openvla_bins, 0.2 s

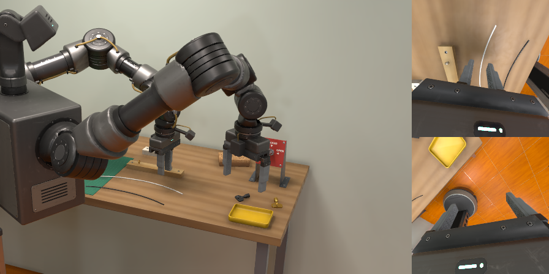R 98 106 1436, -5 92 38, 69 31 -65, 110. L -133 103 1818, -4 92 38, -50 31 -81, 30. Base. Camera 860, 5 -92 -38

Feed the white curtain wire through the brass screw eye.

128 128 128 128 128 128 255 125 141 131 130 128 128 48 128 128 128
